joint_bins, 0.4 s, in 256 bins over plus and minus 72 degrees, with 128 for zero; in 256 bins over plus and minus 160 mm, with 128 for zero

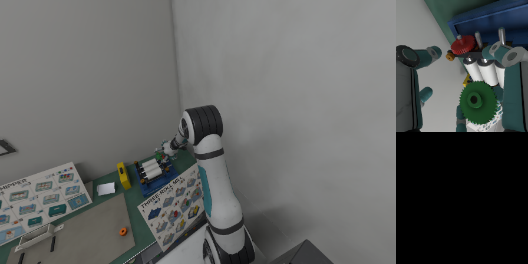R joints 12 29 111 -103 -23 -8, 697 -33 223, 59 27 -76, -32 94 9, 106, tips 0 -61 147, 57 -19 147, 38 49 146, -38 49 147, -58 -19 146. Torso joints 745. Base. Camera 15 138 906, 67 -44 -60, -55 -83 0

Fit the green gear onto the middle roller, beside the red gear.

145 157 100 117 98 138 148 128 128 128 128 128 128 127 128 128 130 128 128 128 128 128 128 128 128 128
